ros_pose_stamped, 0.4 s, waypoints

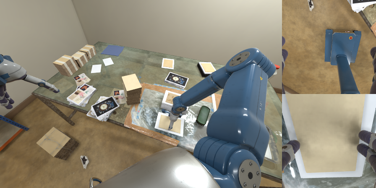R 356 -379 29, 0 0 -100, 74 -68 0, 90, tips 0 -54 146, 12 53 147, -12 53 147. L 547 225 446, 0 0 -100, 0 -100 0, 126, tips 0 75 145, 12 -74 147, -12 -74 147. Camera 149 -33 768, 56 -28 -78, -43 -90 1
right_pose: {position: {x: 0.3557, y: -0.3795, z: 0.0290}, orientation: {x: -0.916, y: -0.402, z: -0.001, w: 0.001}}
right_gripper: {position: 0.0899}
right_thumb: {thumb_x: 0.0000, thumb_y: -0.0544, thumb_z: 0.1456}
right_index: {index_x: 0.0115, index_y: 0.0526, index_z: 0.1465}
right_middle: {middle_x: -0.0115, middle_y: 0.0525, middle_z: 0.1468}
left_pose: {position: {x: 0.5472, y: 0.2249, z: 0.4462}, orientation: {x: -1.000, y: 0.000, z: 0.001, w: 0.000}}
left_gripper: {position: 0.1261}
left_thumb: {thumb_x: 0.0000, thumb_y: 0.0752, thumb_z: 0.1454}
left_index: {index_x: 0.0115, index_y: -0.0741, index_z: 0.1465}
left_middle: {middle_x: -0.0115, middle_y: -0.0741, middle_z: 0.1465}

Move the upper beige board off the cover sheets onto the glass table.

right_pose: {position: {x: 0.3563, y: -0.3795, z: 0.0230}, orientation: {x: -0.915, y: -0.403, z: -0.005, w: 0.003}}
right_gripper: {position: 0.0922}
right_thumb: {thumb_x: 0.0000, thumb_y: -0.0554, thumb_z: 0.1456}
right_index: {index_x: 0.0115, index_y: 0.0537, index_z: 0.1465}
right_middle: {middle_x: -0.0115, middle_y: 0.0545, middle_z: 0.1467}
left_pose: {position: {x: 0.5473, y: 0.2250, z: 0.4474}, orientation: {x: -1.000, y: 0.000, z: 0.001, w: 0.000}}
